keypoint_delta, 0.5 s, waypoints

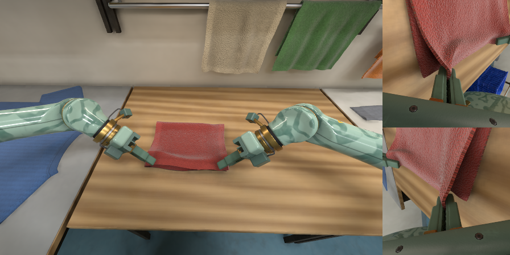R 90 387 206, -71 70 -12, 65 71 29, 3. L -120 391 222, 69 70 -19, 62 -70 -34, 3. Base. Head 0 48. Camera 425, 0 74 67, 100 0 0

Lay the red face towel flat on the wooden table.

R500501501488486494512513504 L500500499512487495488514508
